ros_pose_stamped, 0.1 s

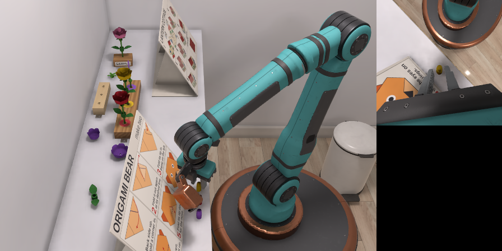R 342 183 41, -8 -16 -98, -90 43 0, 27. Base. Camera 296 1019 1048, 7 -74 -67, -100 -10 0
pose: {position: {x: 0.3420, y: 0.1832, z: 0.0408}, orientation: {x: 0.531, y: -0.843, z: 0.046, w: 0.075}}
gripper: {position: 0.0271}
base: {forward: 0.0000, left: 0.0000, turn_left: 0.000}

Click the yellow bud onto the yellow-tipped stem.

pose: {position: {x: 0.3418, y: 0.1832, z: 0.0409}, orientation: {x: 0.531, y: -0.843, z: 0.045, w: 0.075}}
gripper: {position: 0.0005}
base: {forward: 0.0000, left: 0.0001, turn_left: 0.000}
